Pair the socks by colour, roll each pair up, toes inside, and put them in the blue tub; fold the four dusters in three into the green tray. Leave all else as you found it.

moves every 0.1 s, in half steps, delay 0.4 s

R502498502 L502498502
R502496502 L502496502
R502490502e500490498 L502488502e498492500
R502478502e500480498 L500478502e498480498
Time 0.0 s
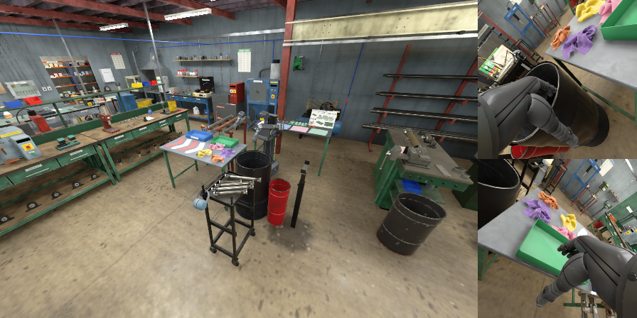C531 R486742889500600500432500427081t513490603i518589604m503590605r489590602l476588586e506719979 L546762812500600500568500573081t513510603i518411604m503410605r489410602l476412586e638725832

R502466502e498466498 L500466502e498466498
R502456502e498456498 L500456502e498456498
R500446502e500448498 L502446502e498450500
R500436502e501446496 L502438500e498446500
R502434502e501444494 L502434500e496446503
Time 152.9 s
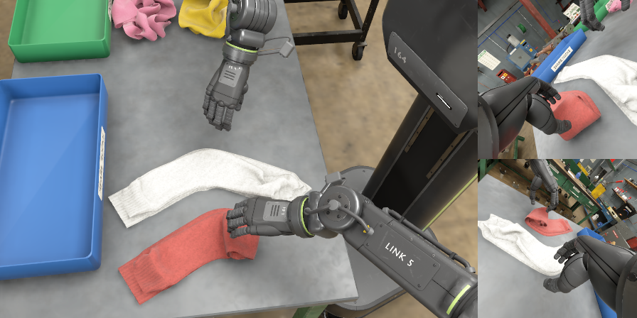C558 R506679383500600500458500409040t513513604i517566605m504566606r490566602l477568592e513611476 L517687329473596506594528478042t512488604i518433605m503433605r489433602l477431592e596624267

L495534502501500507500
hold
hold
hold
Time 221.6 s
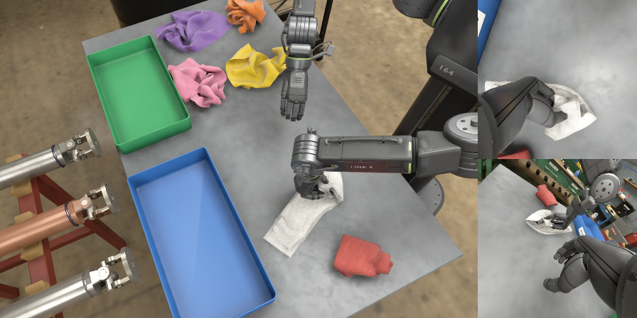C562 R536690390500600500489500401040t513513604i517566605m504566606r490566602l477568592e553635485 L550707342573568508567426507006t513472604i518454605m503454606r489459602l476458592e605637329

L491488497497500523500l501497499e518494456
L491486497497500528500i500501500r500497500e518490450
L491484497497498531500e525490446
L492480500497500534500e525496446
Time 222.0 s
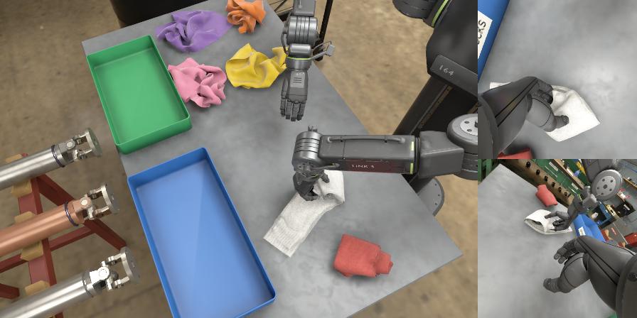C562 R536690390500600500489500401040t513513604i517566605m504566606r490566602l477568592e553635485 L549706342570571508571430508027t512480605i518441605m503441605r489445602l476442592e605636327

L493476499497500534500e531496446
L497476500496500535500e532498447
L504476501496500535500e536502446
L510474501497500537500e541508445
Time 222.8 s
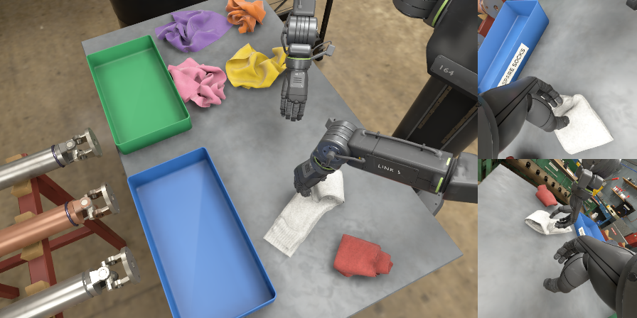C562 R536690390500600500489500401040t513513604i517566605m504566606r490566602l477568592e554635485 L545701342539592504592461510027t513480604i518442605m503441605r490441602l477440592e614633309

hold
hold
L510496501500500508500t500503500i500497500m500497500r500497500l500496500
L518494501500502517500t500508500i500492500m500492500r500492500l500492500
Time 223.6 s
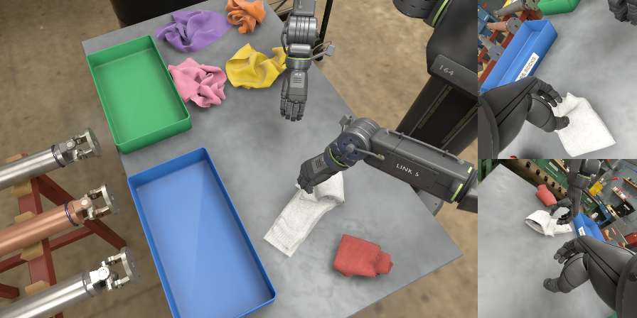C562 R536690390500600500489500401040t513513604i517566605m504566606r490566602l477568592e554635485 L546698342523597502597477511030t512482604i518440605m503439605r490439602l477437592e620635301

L544498504499508538500
L550502504500508540500
L558510504499508541500
L562518502500510542500
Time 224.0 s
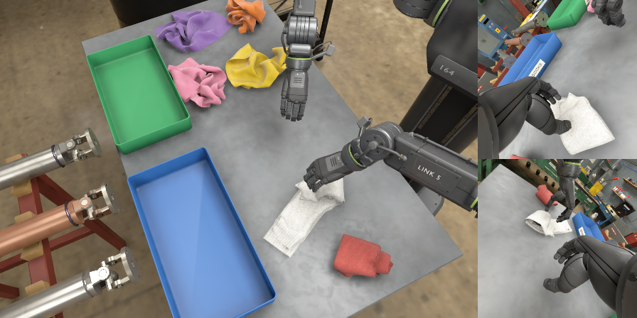C562 R536690390500600500489500401040t513513604i517566605m504566606r490566602l477568592e554635485 L550697342505600500600495507042t512488604i518434605m503433605r490433602l477432592e626635295

L558526504500510542500e579568474
L548532502502508538500e575572484
L531538503500506531500
L516542501500504523500
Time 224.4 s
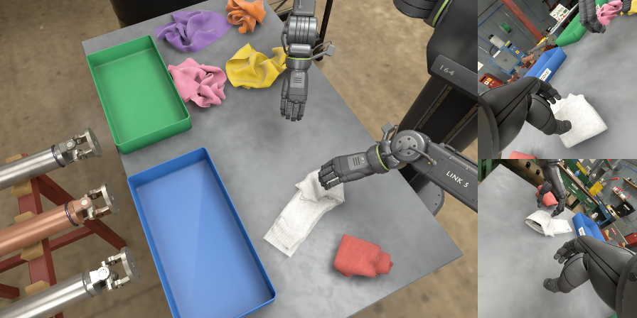C562 R536690390500600500489500401040t513513604i517566605m504566606r490566602l477568592e554635485 L558697342481598500598519502042t512488604i518434605m503433605r490433602l477432592e637641288

L503546500499502516500
L494546500500500511500
L496534499500500506500
hold
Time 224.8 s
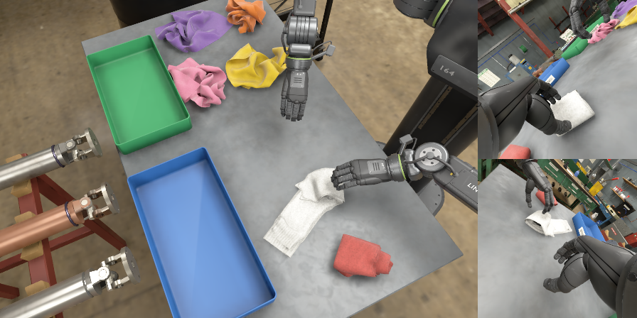C562 R536690390500600500489500401040t513513604i517566605m504566606r490566602l477568592e554635485 L564702343460592502592540498042t512488604i518434605m503433605r490433602l477432592e650653284

hold
hold
L501498501
Lt500497500i500503500m500503500r500503500l500504500
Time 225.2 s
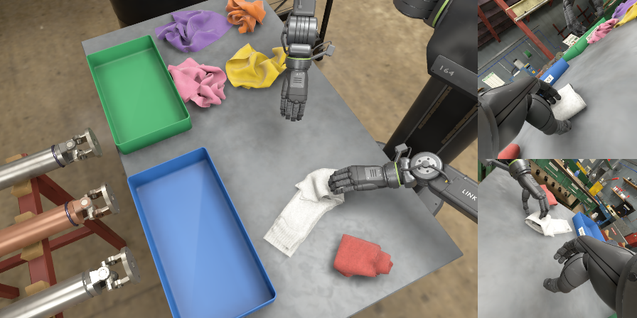C562 R536690390500600500489500401040t513513604i517566605m504566606r490566602l477568592e554635485 L563709343455589502589545497042t512488604i518434605m503433605r490433602l477432592e653662287

Lt500494500i500505500m500505500r500505500l500506500
L500500500500500503500i500505500m500505500r500505500l500506500
L499502499t500496500i500505500m500505500r500505500l500506500
L497502500t500496500i500505500m500505500r500505500l500506500
Li500505500m500505500r500505500l500505500
L500502500t500496500i500505500m500505500r500505500l500505500
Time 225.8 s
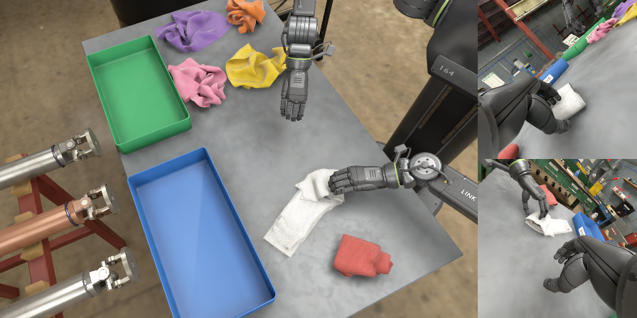C562 R536690390500600500489500401040t513513604i517566605m504566606r490566602l477568592e554635485 L563710343455589502589545497037t513486604i518436605m503436605r490436602l477435592e653662287

L500504500t500496500i500505500m500505500r500505500l500505500
Lt500496500i500506500m500505500r500505500l500505500
L500502500t500496500i500506500m500505500r500505500l500505500
L500502500t500496500i500506500m500506500r500505500l501505500
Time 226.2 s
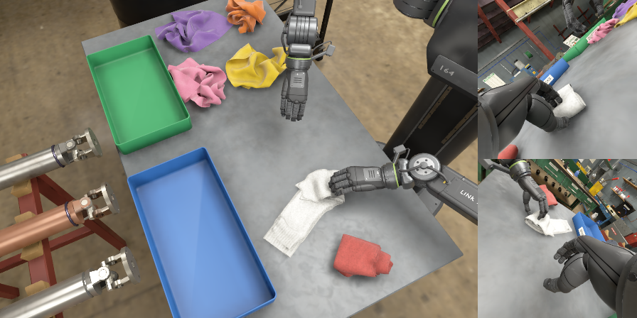C562 R536690390500600500489500401040t513513604i517566605m504566606r490566602l477568592e554635485 L562710343454589502589546497026t513481604i518442605m503442605r490442602l477443592e653663287

L500502500t500495500i500506500m500506500r500505500l501505500
L500504500t500495500i500507500m500506500r500505500l500505500
Lt500494500i500507499m500507499r500505500l500505500
L500504500t500494500i500509498m501507499r500506500l500505500
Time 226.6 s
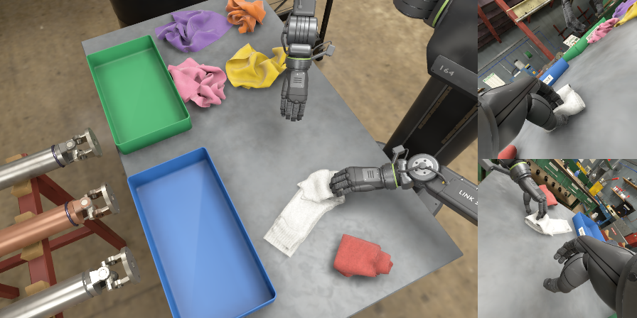C562 R536690390500600500489500401040t513513604i517566605m504566606r490566602l477568592e554635485 L562710343454589502589546497016t513477604i518449606m503447606r490448602l476449592e653664287

L500504500t500492500m501508499r500506500l500505500
L500506500t500494498i499505498m501504498r500507499
Lt500487496i498508497m500506497
Lt501482494i498510496m500507496
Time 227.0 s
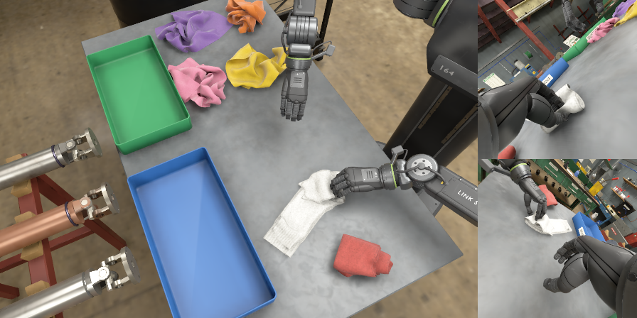C562 R536690390500600500489500401040t513513604i517566605m504566606r490566602l477568592e554635485 L562711343454589502589546497008t513474605i518454607m503452607r489453603l477455592e653664288

Lt501480494i499512496m500508497
Lt501481494
hold
hold
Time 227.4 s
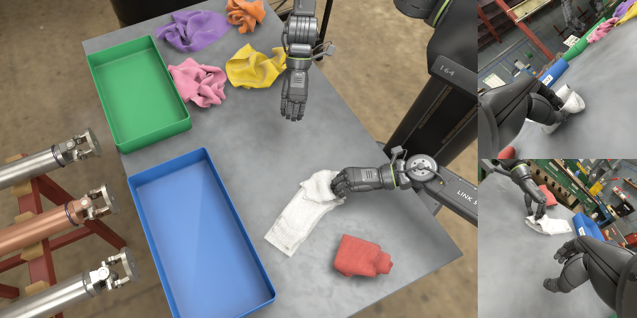C562 R536690390500600500489500401040t513513604i517566605m504566606r490566602l477568592e553635485 L561711343454589502589546497006t513474606i518456606m503455606r489459603l476460592e653664288

L503496503500494492500e482482499
L507486507501490482500
L509478511501488473500
L510472513500486469500
L510470513500484466500
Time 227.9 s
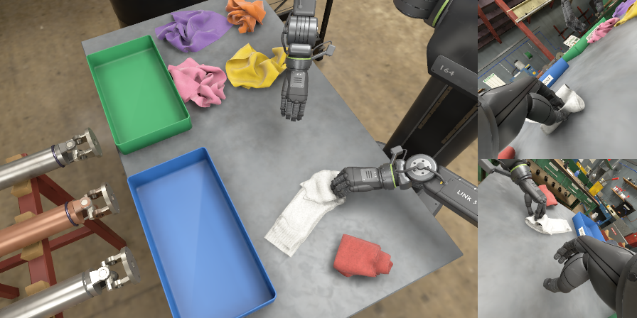C562 R536690390500600500489500401040t513513604i517566605m504566606r490566602l477568592e553635485 L561711343454589502589546497004t513473606i519456606m502455607r489459603l477460592e653664288

L509468514503482463500
L509470514504480462500
L507472513505480460500e445452516
L504476510505480460500e444448520
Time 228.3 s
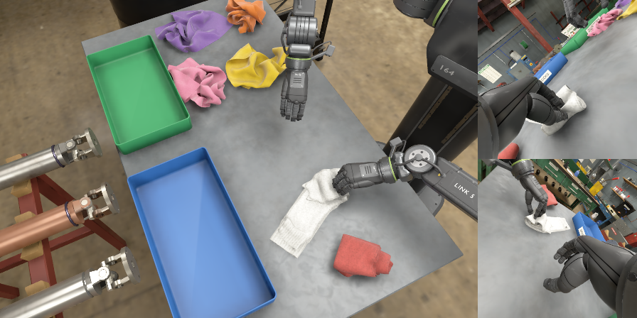C562 R536690390500600500489500401040t513513604i517566605m504566606r490566602l477568592e553635485 L562708344465594500594535503004t513473606i519457606m502456606r489460603l477460592e647658288

L500478508507478459500e442436522
L496480504508478460500e446432523
L493482501508478463500e454432522
L493486499510480467500e461440523
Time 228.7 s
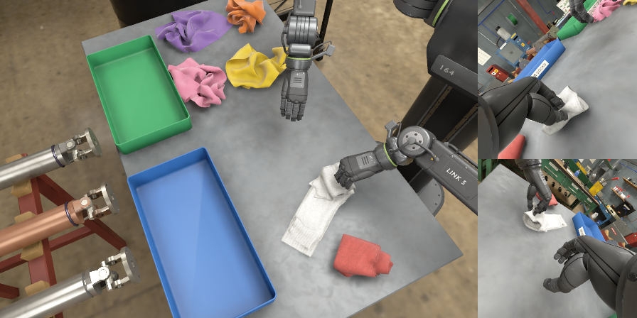C562 R536690390500600500489500401040t513513604i517566605m504566606r490566602l477568592e553635485 L564704346487599499598513515004t513473606i519457606m502457606r489460602l477460592e638651290

L491488497510480470500e465446524
L491490497510482473500e468450524
Re499500499 L491492497508484477500e473458524
L494494497504490484500e480470517
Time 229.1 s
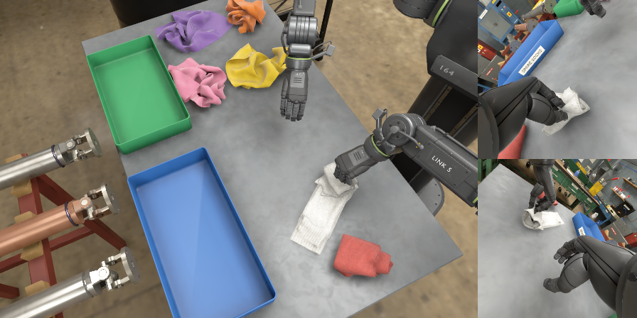C562 R536690390500600500489500401040t513513604i517566605m504566606r490566602l477568592e553635485 L564701347510599503596489527003t513473606i519457606m502457606r489461602l477460592e629640293

L499496499503496491500
L501500499
hold
hold
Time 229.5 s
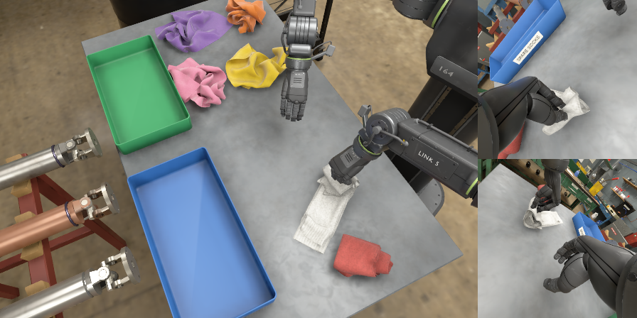C562 R536690390500600500489500401040t513513604i517566605m504566606r490566602l477568592e554636485 L563699347526596511589472536003t513473606i519457606m502457606r489461602l477460592e623632297

L499498496503494494500
L494500489507486487500e490496507
L491502483511480480500e487490513
Re496490499 L489502477514476477500e486492514
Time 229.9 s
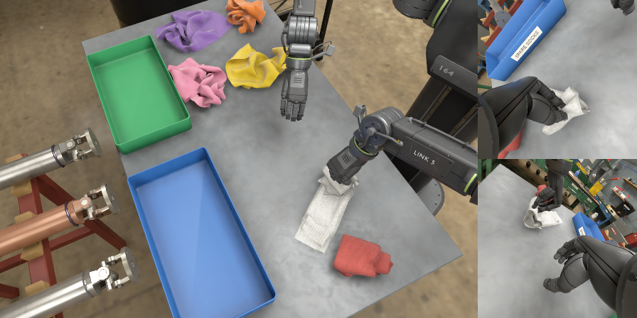C562 R536690390500600500489500401040t513513604i517566605m504566606r490566602l477568592e554635485 L562699347529595513587468538003t512473606i519457606m502457606r489461602l477460592e622630298

L486504475517472474500e486490517
L484506470518470473500e482502519
Re500504500 L483510469520470472500e482506519
L484514468521468473500e485518519
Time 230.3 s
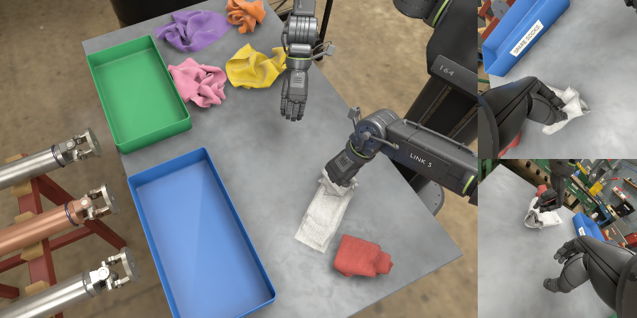C562 R536690390500600500489500401040t513513604i517566605m504566606r490566602l477568592e554635485 L561699346534592518582461542003t512473606i519457606m502457606r489461602l477460592e621629299

L487522468520468477500e489532514
L487524468520470480500e494546511
L488528469517474483500e496558513
L491526472514476486500
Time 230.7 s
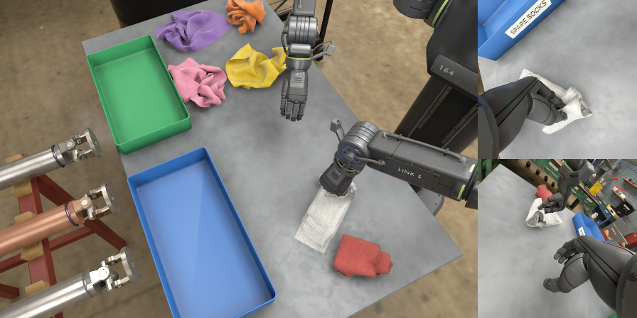C562 R536690390500600500489500401040t513513604i517566605m504566606r490566602l477568592e553634485 L559700342544583534567444550003t512473606i519458606m502457606r489461602l477460592e619628302

L496520482508484491500
L500510492504492496500
hold
hold
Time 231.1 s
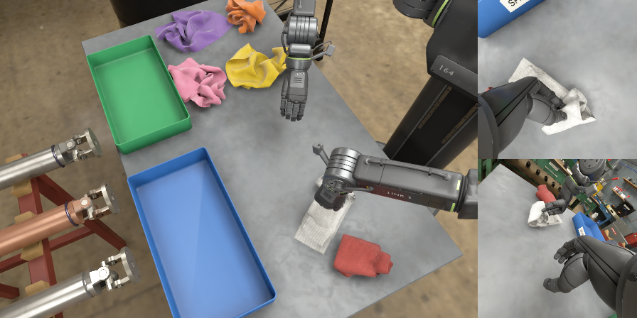C562 R536690390500600500489500401040t513513604i517566605m504566606r490566602l477568592e553635485 L556704337547572552549430552003t512473606i519458606m502457606r489461602l477460592e618635304

hold
hold
L503498500500498500500
L503496500500496500500t502488496i498503498m501500498r500495501l499495501
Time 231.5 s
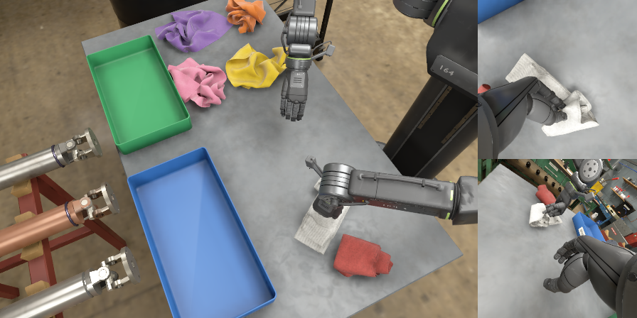C562 R536690390500600500489500401040t513513604i517566605m504566606r490566602l477568592e553635485 L555706335546567558542426552003t512473606i519458606m502457606r489461602l477460592e617639305

L501494499499496501500t501499498i499492500m501491499r500489501l499488501
L501494496497498503500t501506499i500488500m501489499r499483500l500484500
L499492493493500504500t501508499i499486499m501488499r500487499
L497492492490500507500t501508500i499489499r501491499
L496490493486500511500t500503500i499495500m500496500l501495500
L494488492482500516500l501497500e501468493
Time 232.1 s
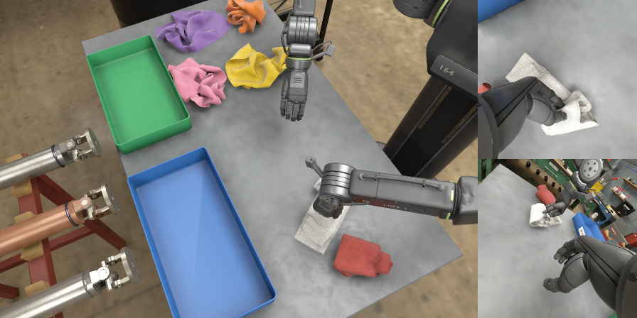C562 R536690390500600500489500401040t513513604i517566605m504566606r490566602l477568592e553635485 L555706334545568558541426553008t512472605i518453606m503451605r489453603l476452593e617639305

L494486492478500517500t500499500i500501500m500501500e503454494
L496482490476500519500i500501500e499450496
L497480492475500520500
L497478492473500521500
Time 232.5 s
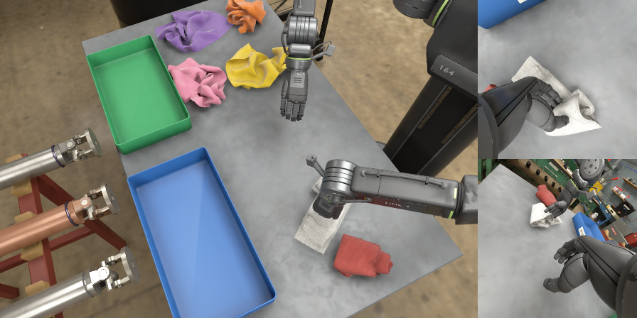C562 R536690390500600500489500401040t513513604i517566605m504566606r490566602l477568592e553635485 L554705333543572555544431557026t513480604i517441605m504442605r490442602l476442592e618637304

L499472496472500523500
L503470500472500523500
L507468507470500524500
L510470510472500523500
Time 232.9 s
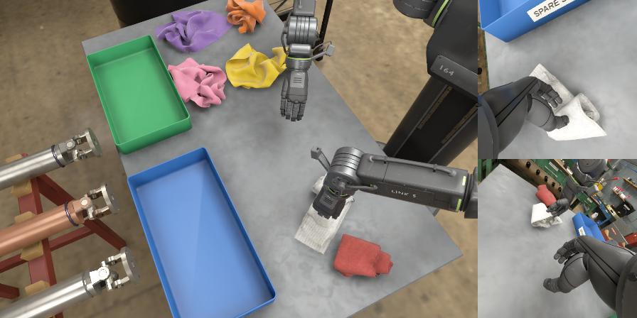C562 R536690390500600500489500401040t513513604i517566605m504566606r490566602l477568592e553635485 L552703331534583544551444566024t513479604i517442605m504443605r490442602l477441592e618629303

L509480508480500514500
L506490503490500507500
L503496500
L503498500
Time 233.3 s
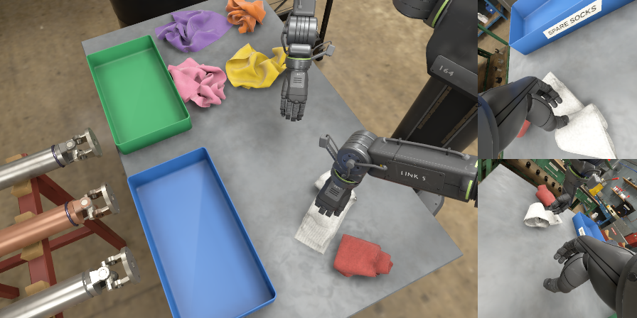C562 R536690390500600500489500401040t513513604i517566605m504566606r490566602l477568592e553635485 L552698330520594527557466575024t513479604i517442605m504443605r490442602l477441592e620620302

hold
hold
hold
hold
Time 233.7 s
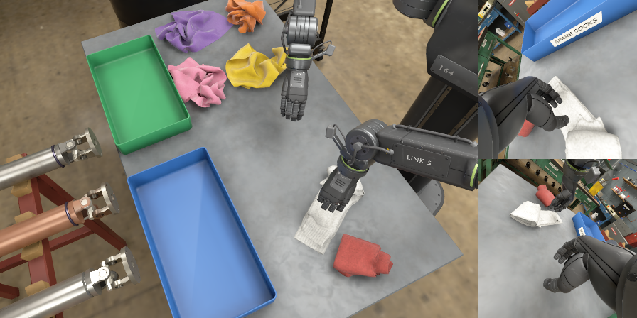C562 R536690390500600500489500401040t513513604i517566605m504566606r490566602l477568592e553635485 L552696331516597520559474577024t513479604i517442605m504443605r490442602l477441592e619618303

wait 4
L504498501500502500500t500501500i500499500m500498500r500499500l500498500
L510500510497510503500t500507500i500493500m500493500r500493500l500493500
L517502522496520504500t500508500i500492500m500492500r500492500l500492500
L524504532494532506500e503486500
L527508538493538507500r500498500
L529512539493542507500
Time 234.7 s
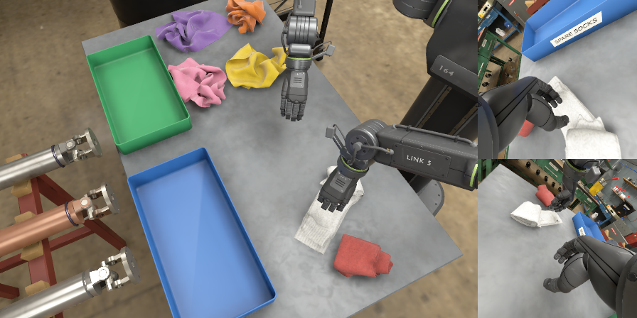C562 R536690390500600500489500401040t513513604i517566605m504566606r490566602l477568592e553635485 L552696331516597520559474576026t513480604i517442605m504442605r490441602l477439592e620618303

L529520539494544509500e507520487
L524530535494544509500e507536484
L521540530494540509500e508556480
L516544518497530506500e507556484
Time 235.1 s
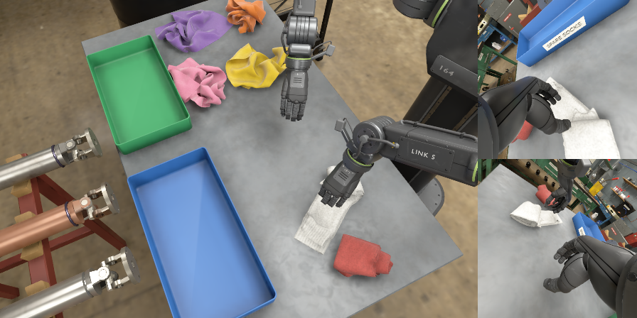C562 R536690390500600500489500401040t513513604i517566605m504566606r490566602l477568592e553635485 L555697336516598515571478567040t513487604i517434605m504435605r490434602l477432592e620616302

L510542510500520503500e504548490
L506528503e503532494
hold
hold
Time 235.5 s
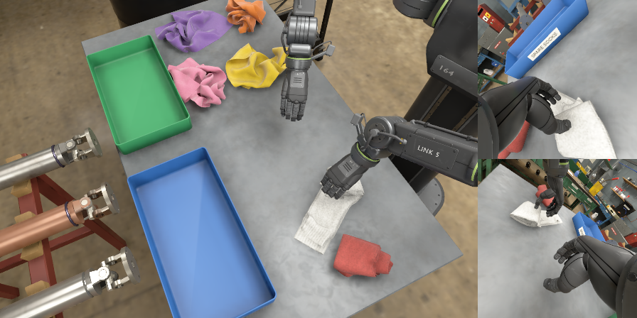C562 R536690390500600500489500401040t513513604i517566605m504566606r490566602l477568592e553635485 L559702341514599507587485547040t513487604i517434605m504434605r490434602l477432592e621620300

L503500500
hold
hold
L503500500t500495500i500505500m500504500r500505500l500503500
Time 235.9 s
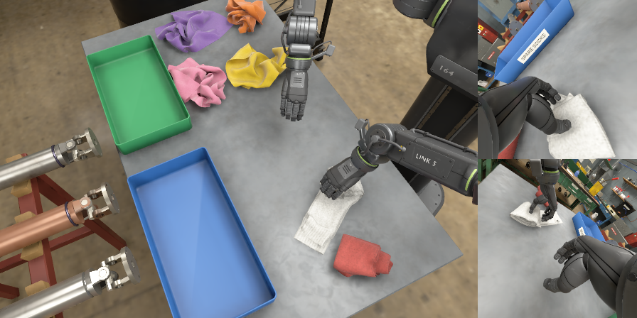C562 R536690390500600500489500401040t513513604i517566605m504566606r490566602l477568592e553635485 L560707343513599506591486539040t513487604i517434605m504434605r490434602l477432592e622627299

L503500500499500501500
Lt500495500i500505500m500504500r500505500l500503500
L504500501t500496500i500505500m500504500r500505500l500503500
Lt500496500i500505500m500504500r500505500l500503500
Li500505500m500504500r500505500l500504500
L503500500t500496500i500505500m500504500r500505500l500504500
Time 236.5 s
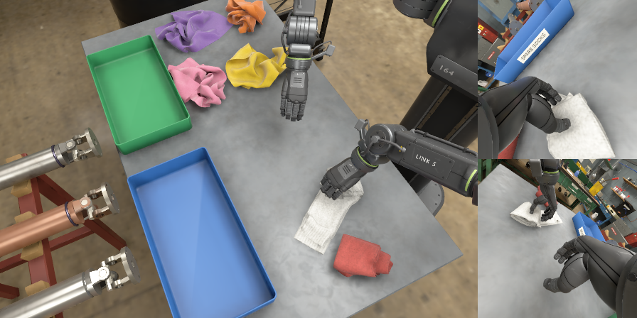C562 R536690390500600500489500401040t513513604i517566605m504566606r490566602l477568592e553635485 L560708343513599505591486539034t513484604i517438605m504437605r490438602l477435592e622627299

Lt500496500i500505500m500504500r500505500l500504500
L503502500t500496500i500505500m500504500r500505500l500505500
Lt500496500i500505500m500504500r500505500l500505500
L504500501t500496500i500505500m500504500r500505500l500506500
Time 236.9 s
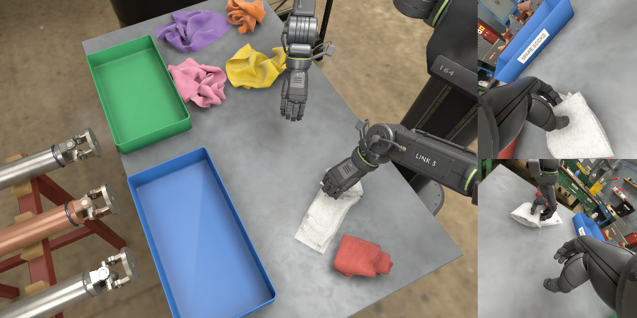C562 R536690390500600500489500401040t513513604i517566605m504566606r490566602l477568592e553635485 L560708343513599505591486539024t513479604i517444605m504443605r490444602l477439592e622627299

L504500501t500495500i500506500m500504500r500505500l500506500
Lt500495500i500506500m500504500r500505500l500506500
Lt500494499i500506499m500504500r500505500l500506500
L503500500t500493499i500507498m500504500r500505500l500506500
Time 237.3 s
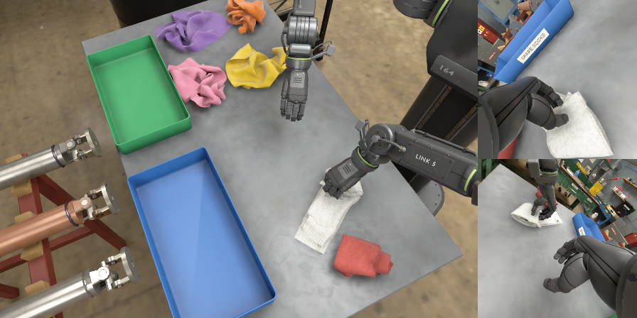C562 R536690390500600500489500401040t513513604i517566605m504566606r490566602l477568592e553635485 L560708343513599505591486539016t513476605i517449605m504447605r490450602l477444592e622627299

Li500507498m500505500r500505500l500506500
L506500500t500496500m500505500r500505500l500506499
Lt500498499i500504499m500505500l501505499
Li500501500m500506500
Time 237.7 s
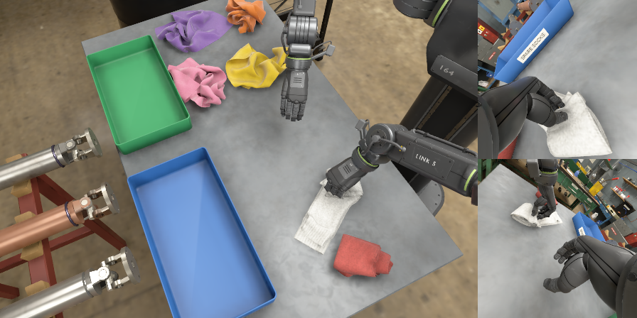C562 R536690390500600500489500401040t513513604i517566605m504566606r490566602l477568592e553635485 L560708343513599505591486539007t513473605i517455606m504452605r490456602l477452592e622627299

L503500500m500506500
Lt500491498i499503499m500501498
Lt501486497i499506498m500502498
Lt501482495i499508497m500503497
